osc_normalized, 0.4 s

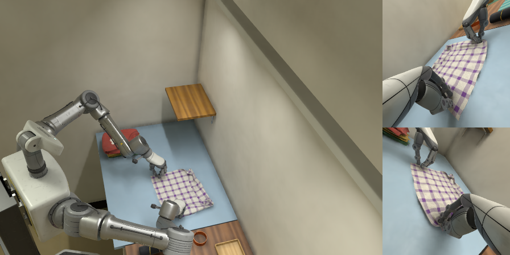R 574 -235 816, 0 0 -100, 91 41 0, 0, tips 20 54 130, 31 57 135, 6 51 131, -11 53 131. L 650 29 825, 1 -2 -100, -64 77 -3, 3, tips 17 -41 134, 26 -61 136, 6 -59 135, -11 -61 131. Base. Camera -132 -1042 2435, 50 54 -68, 77 -63 7

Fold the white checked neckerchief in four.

[0.000, 0.000, 0.000, 0.000, 0.000, 0.000, 1.00, 0.000, 0.000, 0.000, 0.004, -0.009, -0.005, 0.005, -0.008, 0.000, 0.000, -0.006, 0.000, -0.008, 0.015, -0.004, -0.021, -0.027, -0.020, 0.71, -0.005, 0.041, 0.000, -0.006, -0.041, -0.004, 0.000, -0.052, 0.000, 0.000, -0.046, 0.000, 0.000, 0.000, 0.000]
